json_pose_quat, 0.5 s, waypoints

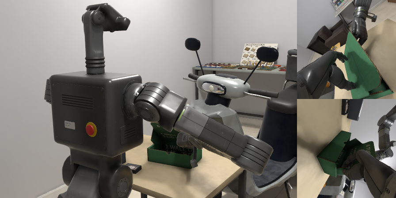R 439 -123 879, 88 11 -46, -12 99 0, 0, tips 15 40 124, 24 51 124, 8 52 123, -10 43 56, -22 41 51. L 474 -2 915, 1 -3 -100, -16 99 -3, 80, tips 15 1 125, 23 -94 125, 6 -94 125, -10 -40 66, -21 -39 59. Base. Camera -787 -795 1407, 79 58 -22, 58 -81 -4
{"right": {"position": [0.439, -0.123, 0.879], "rotation": [0.516, -0.049, 0.854, 0.032], "gripper": 0.000, "thumb": [0.015, 0.040, 0.124], "index": [0.024, 0.051, 0.124], "middle": [0.008, 0.052, 0.123], "ring": [-0.010, 0.043, 0.056], "little": [-0.022, 0.041, 0.051]}, "left": {"position": [0.474, -0.002, 0.915], "rotation": [0.005, -0.081, 0.997, -0.017], "gripper": 0.080, "thumb": [0.015, 0.001, 0.125], "index": [0.023, -0.094, 0.125], "middle": [0.006, -0.094, 0.125], "ring": [-0.010, -0.040, 0.066], "little": [-0.021, -0.039, 0.059]}, "base": [0.000, 0.000, 0.000]}

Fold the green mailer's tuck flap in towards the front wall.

{"right": {"position": [0.439, -0.124, 0.877], "rotation": [0.514, -0.049, 0.856, 0.029], "thumb": [0.015, 0.038, 0.124], "index": [0.024, 0.052, 0.124], "middle": [0.008, 0.053, 0.123], "ring": [-0.010, 0.044, 0.056], "little": [-0.021, 0.041, 0.051]}, "left": {"position": [0.473, -0.002, 0.913], "rotation": [0.003, -0.081, 0.997, -0.017], "thumb": [0.015, 0.001, 0.124], "index": [0.024, -0.095, 0.125], "middle": [0.006, -0.095, 0.125], "little": [-0.021, -0.039, 0.058]}}
